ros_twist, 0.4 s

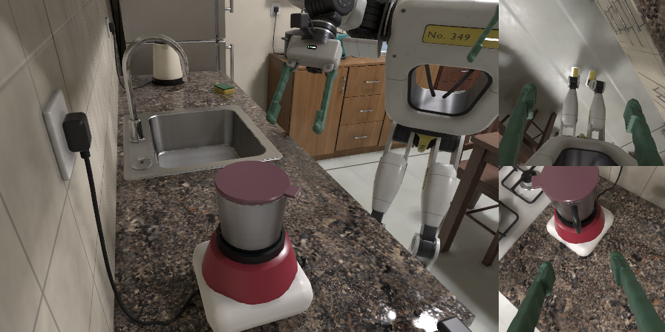R 722 -291 1192, 57 -1 -82, 0 -100 1, 80. L 346 78 1281, 0 0 -100, 0 -100 0, 124. Camera 1308 -104 1438, -78 -38 -50, -45 89 2

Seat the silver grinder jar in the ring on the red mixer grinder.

finished: true
